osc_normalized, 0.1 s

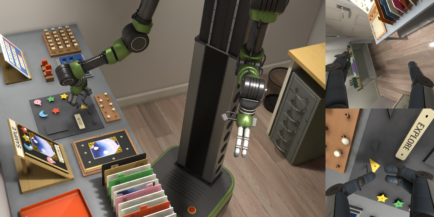R 365 -455 31, -3 0 -100, 100 1 -3, 18, tips 0 -17 128, 12 17 130, -12 18 130. L 404 373 321, 69 32 -65, -59 -28 -76, 126, tips 0 75 145, 12 -74 147, -12 -74 147. Base. Camera 1414 688 1434, -62 -40 -68, -60 80 8

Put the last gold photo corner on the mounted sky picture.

[-0.001, -0.003, -0.005, 0.003, 0.007, 0.004, 0.90, 0.000, -0.066, 0.045, 0.000, 0.047, 0.025, 0.000, 0.047, 0.025, 0.000, 0.000, 0.000, 0.000, 0.000, 0.000, -1.00, 0.000, 0.000, 0.000, 0.000, 0.000, 0.000, 0.000, 0.000, 0.000, 0.000, 0.000, 0.000]
